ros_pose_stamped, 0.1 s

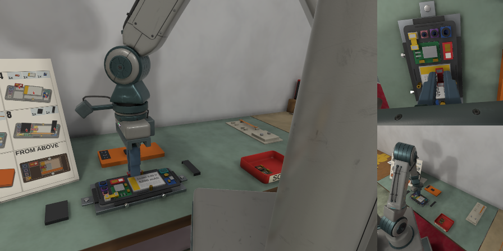R 258 352 52, 0 -2 -100, 88 47 -1, 11. Base. Camera -196 232 325, 94 1 -34, 3 -100 5
pose: {position: {x: 0.2578, y: 0.3523, z: 0.0516}, orientation: {x: 0.515, y: 0.857, z: -0.007, w: 0.006}}
gripper: {position: 0.0112}
base: {forward: 0.0000, left: 0.0000, turn_left: 0.000}

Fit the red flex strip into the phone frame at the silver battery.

pose: {position: {x: 0.2485, y: 0.3581, z: 0.0436}, orientation: {x: 0.507, y: 0.862, z: -0.005, w: 0.006}}
gripper: {position: 0.0068}
